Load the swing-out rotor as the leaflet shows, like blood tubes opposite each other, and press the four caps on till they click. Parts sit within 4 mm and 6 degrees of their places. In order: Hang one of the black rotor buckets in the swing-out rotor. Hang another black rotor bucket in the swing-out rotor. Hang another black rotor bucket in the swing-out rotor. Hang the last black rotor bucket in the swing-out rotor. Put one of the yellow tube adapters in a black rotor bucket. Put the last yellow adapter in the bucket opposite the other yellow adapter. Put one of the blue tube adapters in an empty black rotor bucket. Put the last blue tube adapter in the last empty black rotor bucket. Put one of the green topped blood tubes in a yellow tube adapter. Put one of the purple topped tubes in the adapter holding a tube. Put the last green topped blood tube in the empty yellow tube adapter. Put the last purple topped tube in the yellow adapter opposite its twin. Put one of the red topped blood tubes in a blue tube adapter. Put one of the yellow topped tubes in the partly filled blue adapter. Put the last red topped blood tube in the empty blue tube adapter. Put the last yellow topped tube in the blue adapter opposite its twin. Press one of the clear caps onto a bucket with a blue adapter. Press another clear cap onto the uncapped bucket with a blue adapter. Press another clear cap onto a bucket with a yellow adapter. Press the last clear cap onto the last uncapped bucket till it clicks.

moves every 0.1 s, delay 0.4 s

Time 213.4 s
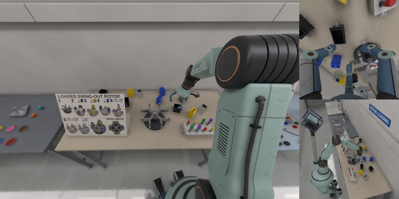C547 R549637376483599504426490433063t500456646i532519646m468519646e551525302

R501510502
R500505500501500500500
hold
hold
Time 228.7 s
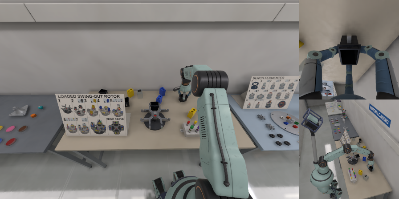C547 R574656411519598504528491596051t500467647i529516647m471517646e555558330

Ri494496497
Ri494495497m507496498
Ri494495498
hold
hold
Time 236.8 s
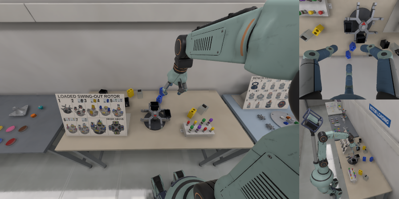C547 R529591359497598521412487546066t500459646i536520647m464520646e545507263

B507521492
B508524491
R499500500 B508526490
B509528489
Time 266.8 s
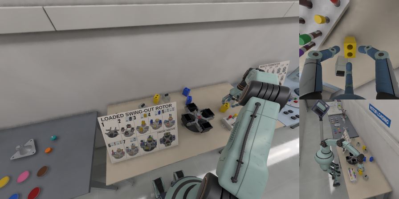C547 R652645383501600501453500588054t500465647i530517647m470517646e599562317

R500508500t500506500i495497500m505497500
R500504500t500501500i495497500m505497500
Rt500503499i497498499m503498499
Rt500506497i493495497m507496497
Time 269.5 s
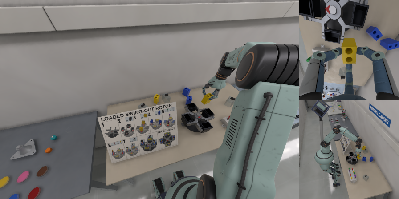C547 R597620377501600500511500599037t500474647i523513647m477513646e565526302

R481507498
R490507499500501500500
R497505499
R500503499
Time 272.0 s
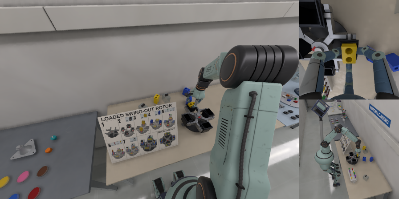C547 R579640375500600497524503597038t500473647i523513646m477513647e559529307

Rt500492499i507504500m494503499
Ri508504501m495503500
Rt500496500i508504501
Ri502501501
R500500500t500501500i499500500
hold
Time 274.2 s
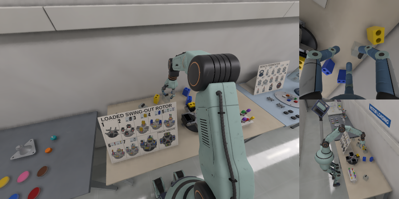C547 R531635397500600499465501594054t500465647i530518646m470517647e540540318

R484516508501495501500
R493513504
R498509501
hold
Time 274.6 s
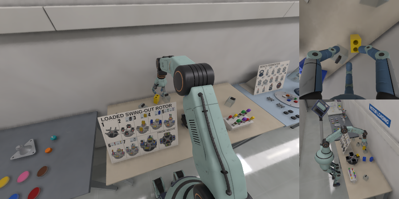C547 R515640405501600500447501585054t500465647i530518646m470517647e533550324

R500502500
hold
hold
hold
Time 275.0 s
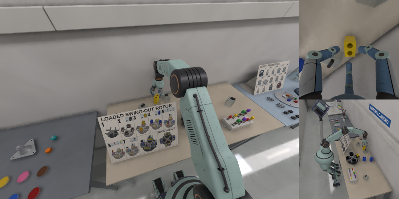C547 R513644406500600500446500584054t500465647i530518646m470517647e532553325

R499504500
R498508501501500499500t500505500i496498500m504498500
R499513501
R500515501501500500500t500505500i496498500m504498500
R500513500t500505500i496497500m504498500
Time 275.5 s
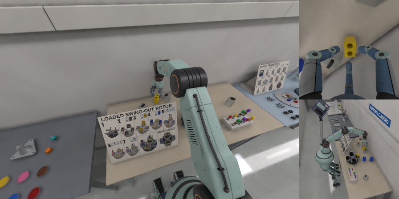C547 R513645406500600500446499584054t500465647i530518646m470517647e532553326

R500508500t500505500i496497500m504498500
Rt500505500i496498500m504497500
Rt500501500i499500500m501499500
Rt500504498i495497498m505497498
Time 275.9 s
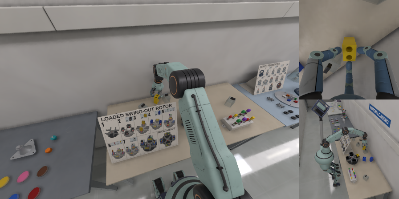C547 R513650406500600502446499584043t500471647i526515646m475515647e531555326

R500501500t500507497i492495496m509495496
hold
Rt500506498
Rm507496497
hold
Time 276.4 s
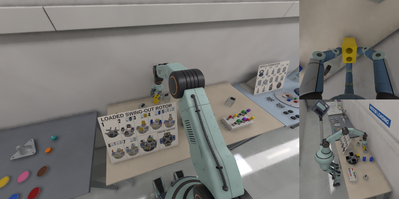C547 R513651406500600502446499584038t500474646i524514646m477514646e531555327

R500498500
R500488500500501500500
R500475500500503500500
R500462499500506500500
R502453498500508500500
R508451493500509500500
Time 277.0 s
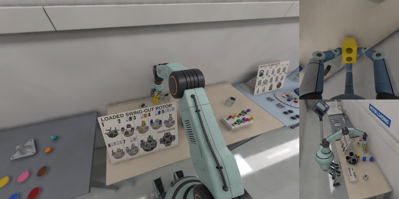C547 R513649406500600502447499584037t500474646i523514646m477513646e531555326

R514454486500510500500
R523463477499510500500
R530475471499509500500
R535485467499509500500
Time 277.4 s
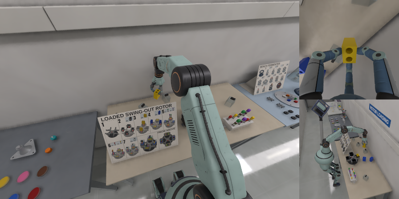C547 R515630405500600502456498590037t500474646i523514646m477513646e533546321

R537493464499510500500
R538498464500510500500
R538499464500510500500
R537500464499509499500i493495498
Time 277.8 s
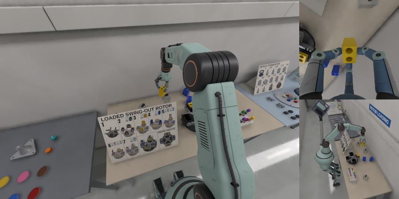C547 R527619393500600502470498595037t500474646i523514646m477513646e539531309

R537500465499509499500
R537499465499510500500
R537499464499510500500
R537499464499510499500
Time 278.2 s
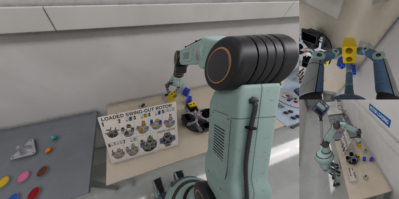C547 R544618377500600502484498599037t500474646i523514646m477513646e545520296

R537499464499509499500
R537500465499509500500
R538500464499510500500
R537500465499510499500
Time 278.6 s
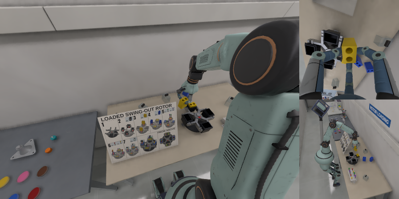C547 R560618362500600502500498600037t500474646i524514646m477513646e549514285

R535500467499509499500
R531501470499508499500
R526503475500506499500
R520506481500504499500
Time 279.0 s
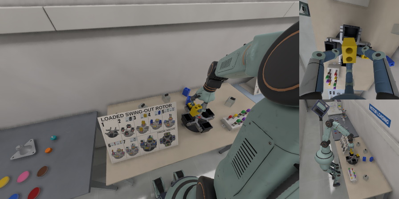C547 R577618346500600501514499599037t500474646i524514646m477513646e551510275

R514507487499503499500
R508507494
R503506498
R501504500
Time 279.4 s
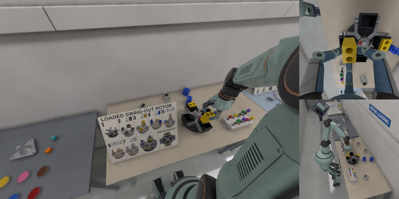C547 R589620335501600502523498597037t500474646i524514646m477513646e552509271

R500502500
hold
hold
hold
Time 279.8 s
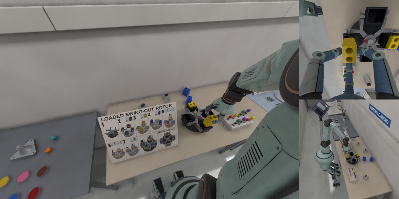C547 R591622333501600501525499597037t500474646i524514646m477513646e553509272

R500502500500500501500
R500506500500501502500
R500508499500501502500
R500508499
R500510500
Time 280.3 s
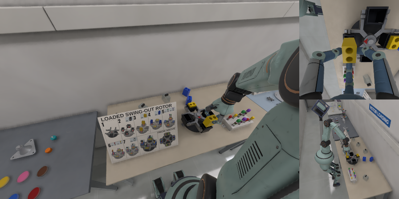C547 R591623333501600501525499597037t500474646i524514646m477513646e553509273

R500513500
R500518500
R500522500
R500522500
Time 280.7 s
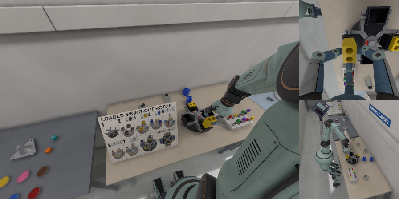C547 R591627333499600501526500597037t500474646i524514646m477513646e555510275

R499519500
R499514500501500500500i492494497m506496498
R500510500
hold
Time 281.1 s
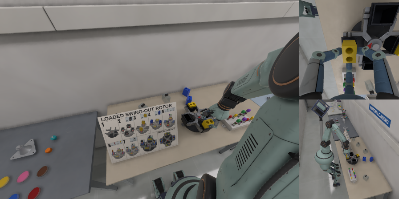C547 R591636333499600500525500597037t500474646i524514646m477513646e557512280

hold
hold
R500501500t500505499i495496498m505497499
Rt500502499i498499499m502499499
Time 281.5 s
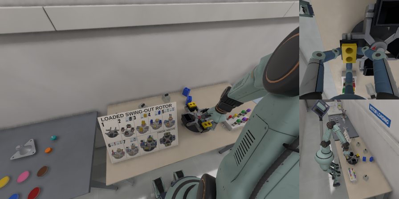C547 R591640333499600501526499597037t500474646i524513646m477513646e559513283

Rt500499500i501501500m499501500
Rt500497500i503502500m497502500
Rt500495500i504502500m496502500
Rt500493500i506503500m495503500
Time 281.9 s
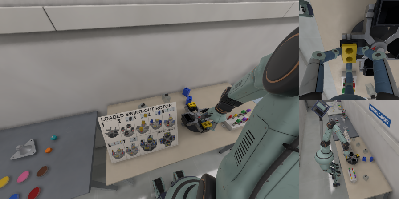C547 R591640333499600501525499597038t500473646i524514646m477514646e559513283

Rt500495500m496502500
Ri502501500
hold
hold
R500488500t500499500i500500501m499500500
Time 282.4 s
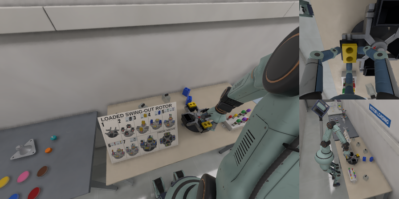C547 R591640333499600501525499597049t500467646i529516646m473516646e559514283

R500477503500498500500
R498477515500492500500
R497482529500486500500
R496489538499483500500
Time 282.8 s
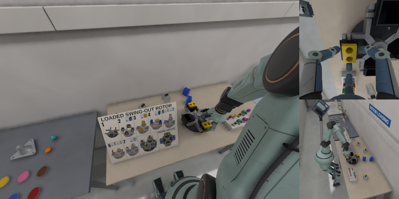C547 R591638333499600501525499597052t500465646i530517646m471517646e558513282

R496496540500483500500
R496500541500483500500
R496502540500483500500
R496502541501483500500
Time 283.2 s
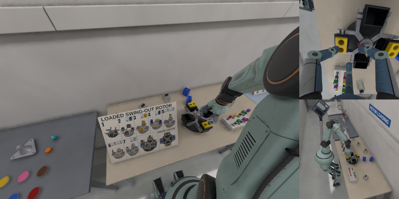C547 R589630344499600500508500600053t500465647i530517647m470517646e558514283

R496502541501483499500
R496502541501483499500
R496503541501483500500
R496503541500483500500
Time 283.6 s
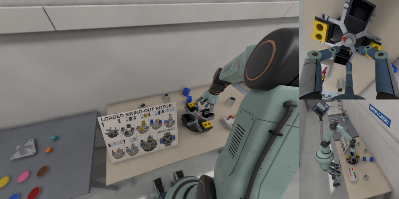C547 R587631362499600500482500598053t500465647i530517647m470517646e560520295

R497504541500483500500
R496507541501483500500
R496510539501484500500
R496513534501484500500
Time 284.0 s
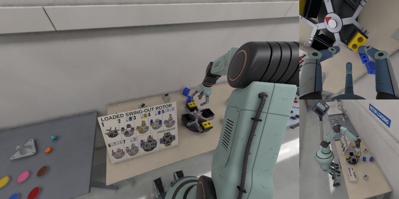C547 R585632380500600499457500590053t500465647i530517647m470517646e562529307

R497517528501486500500
R499519517501492499500
R500518508501497499500
R500512503501499500500
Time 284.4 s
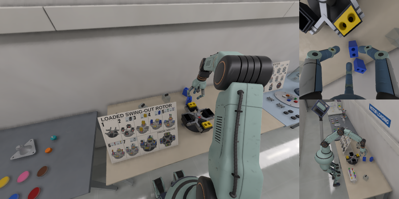C547 R583636396500600499435500576053t500465647i530517647m470517646e563541318

R500508500
R500504500
hold
hold
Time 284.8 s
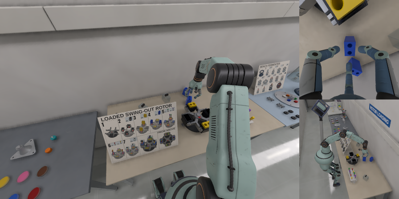C547 R583643402500600500429500571053t500465647i530517647m470517646e564548323

hold
R499504501
R499509502t500505500i495497499m504498500
R500514502
R500516501t500505500
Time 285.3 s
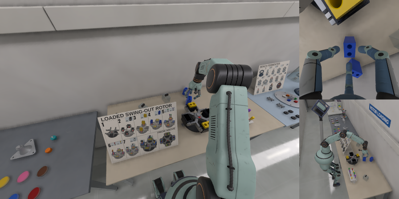C547 R583644402500600500430500571053t500465647i530517647m470517646e564548323

R500513500t500505500i496498500m504498500
R500508500t500505500i496498500m504498500
R500504500t500505500
Rt500499500i501500500m504498500
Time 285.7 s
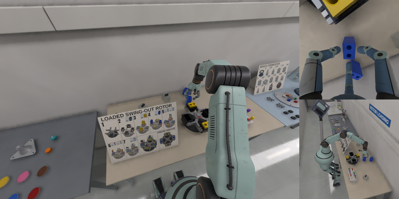C547 R583649402500600500430500571046t500469646i526515646m473515646e564551325

Rt500503499i497498499m503498499
Rt500506497i492495497m507496497
Rt500507498m505497498
Rt500505499i494496498m503498499
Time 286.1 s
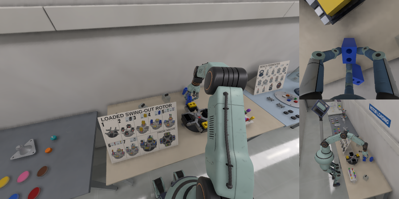C547 R583652402500600500430500571039t500472647i524514646m477513646e564552326

Rm503498499
Ri495496498
R500499500m504498498
R500489500500498500500
R500476499500496500500t500505498m505497498
R500462499500493500500
R501454498500490500500i494495498
R504452492500488500500t500506498i493494497m506497498
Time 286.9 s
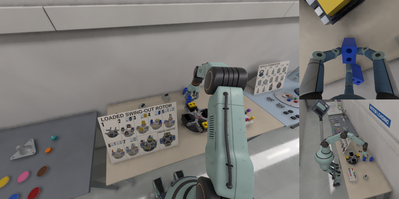C547 R583650402500600500429500570038t500473647i523514646m477513646e564551325

R508456484499488500500
R513463474499488500500
R518473465500489500500
R520484459500489501500
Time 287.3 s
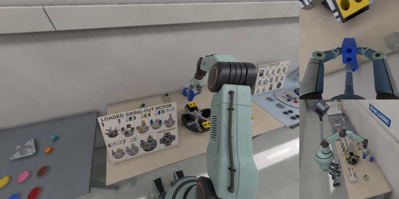C547 R584632401500600501420500559037t500473646i523514646m477513646e563543320

R521493457499488501500
R522498457499488500500
R521500458499489499500
R518501463499491500500
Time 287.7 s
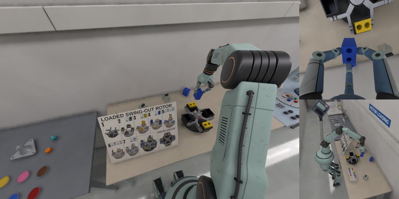C547 R591619386500600501410499544037t500473646i523513646m478513646e564530308

R516503469499492500500
R512506477499495500500
R508507484
R504507492500499499500
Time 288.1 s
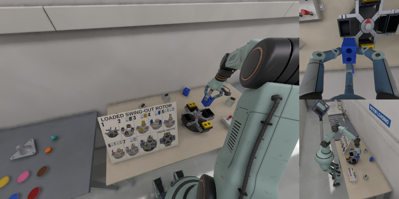C547 R600619369499600501404499529037t500473646i523513646m478513646e565522297

R501506498
R500503500
R500502500
hold
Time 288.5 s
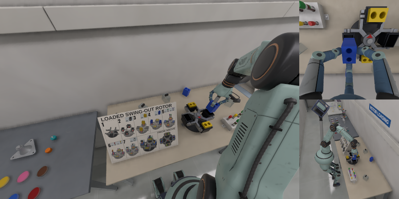C547 R604622361499600500403499524037t500473646i523513646m478513646e565520294

hold
Rm505496499
hold
hold
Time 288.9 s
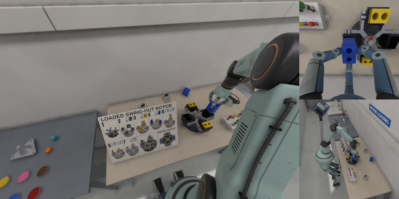C547 R604623361500600500403500524037t500473646i523513646m478513646e566520294

R501501500499501500500
R501504500498502500500
R500507501499502500500
R500508501
R500510500
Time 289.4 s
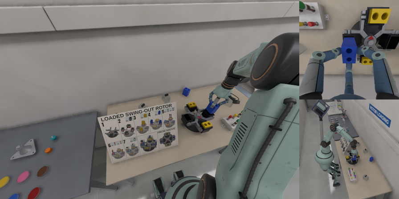C547 R604623361500600500403500524037t500473646i523513646m477513646e566520294

R500512499
R500517500
R500521500
R500521500
